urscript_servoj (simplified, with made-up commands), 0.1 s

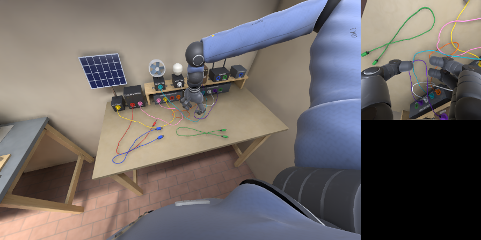R joints 113 43 -119 126 -73 -2 132, 648 -244 999, 13 -7 -99, 80 60 6, 34, tips 0 -29 159, 15 27 160, -15 28 160. Torso joints 734. Base. Head -15 49. Camera 132 -27 1546, 63 -17 -76, -26 -97 0
servoj([1.9800, 0.7580, -2.0734, 2.1978, -1.2800, -0.0317, 2.3095])
rq_move(198)
set_thumb([0.000, -0.029, 0.159])
set_index([0.015, 0.027, 0.160])
set_middle([-0.015, 0.028, 0.160])
set_torso([0.734])
set_base([0.000, 0.000, 0.0000])
set_head([-0.2603, 0.8556])

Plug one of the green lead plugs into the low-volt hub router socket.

servoj([1.9840, 0.8228, -2.1051, 2.2763, -1.3279, -0.0645, 2.5693])
rq_move(199)
set_index([0.015, 0.027, 0.161])
set_middle([-0.015, 0.027, 0.161])
set_base([0.000, 0.000, -0.0002])
